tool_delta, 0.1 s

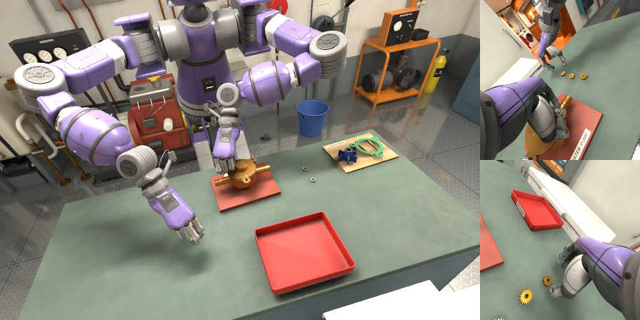R -198 546 357, 0 100 1, 70 1 -72, 45, tips 15 17 124, 24 77 125, 6 77 125, -10 41 66. L -105 524 557, 0 100 0, 23 0 97, 9, tips 17 -28 107, 18 -60 108, 6 -43 74, -10 -40 66. Base. Camera 607, -8 66 75, 99 12 0

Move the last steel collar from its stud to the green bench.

R500500500500500500501t500500500i500500500m500500500r500500500 L500501500500500500491t501492497i501506496m500500497r500500497 B500500500
